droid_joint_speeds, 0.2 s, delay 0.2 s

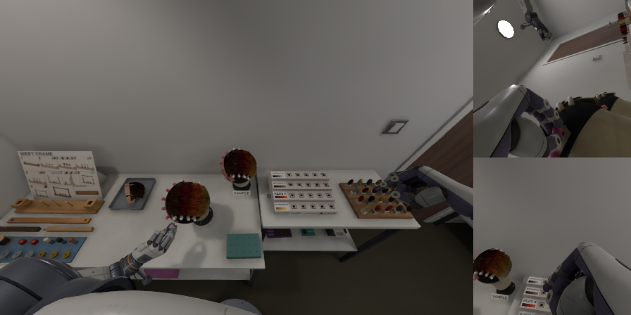R joints 76 102 -80 131 105 -23 24, 439 -284 522, 18 62 -76, 96 5 27, 0, tips 21 44 81, 18 48 125, 6 44 75, -10 40 66, -22 39 59. L joints -21 61 -47 84 -146 -82 119, 317 328 227, 99 -12 1, 11 83 -54, 4, tips 15 -36 124, 24 -56 126, 6 -54 126, -10 -43 56, -22 -42 51. Torso joints 891. Base. Head 13 44. Camera 129 19 856, 70 17 -70, 23 -97 0

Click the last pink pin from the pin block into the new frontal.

[0.00, 0.00, 0.00, 0.00, 0.00, 0.00, 0.00, 1.00, 0.000, 0.000, 0.000, 0.000, 0.000, 0.000, 0.000, 0.000, 0.000, 0.000, 0.000, 0.000, 0.000, 0.000, 0.000, -0.08, 0.02, -0.02, 0.01, 0.00, -0.08, -0.06, 0.80, 0.000, 0.010, 0.001, 0.000, -0.017, 0.001, 0.000, -0.027, 0.001, 0.002, -0.002, 0.022, 0.003, 0.015, 0.015, 0.000, 0.000, 0.000, 0.00, 0.00, 0.00]
